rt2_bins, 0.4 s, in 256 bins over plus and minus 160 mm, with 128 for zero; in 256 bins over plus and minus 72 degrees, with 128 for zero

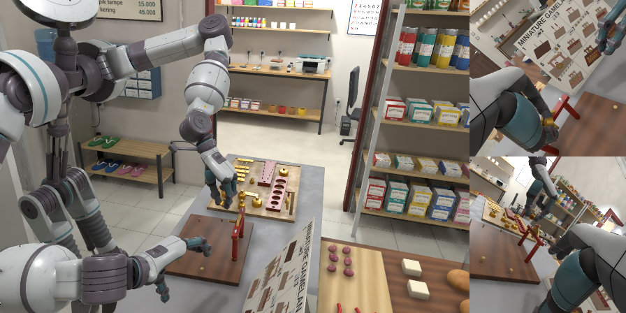R 621 -355 995, 22 43 -87, 37 79 49, 119, tips 21 -14 152, 30 130 154, 6 130 154. L 637 -85 1048, 9 2 -100, -91 41 -8, 5, tips 23 -40 153, 24 -75 155, 9 -55 78. Base. Camera 909 -969 1620, -24 88 -41, 96 28 4

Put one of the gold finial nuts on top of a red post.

0 128 128 128 128 128 128 0 128 128 128 128 128 128 128 128 128 144 111 126 154 114 123 255 129 127 128 129 129 128 128 128 128 128 128 128
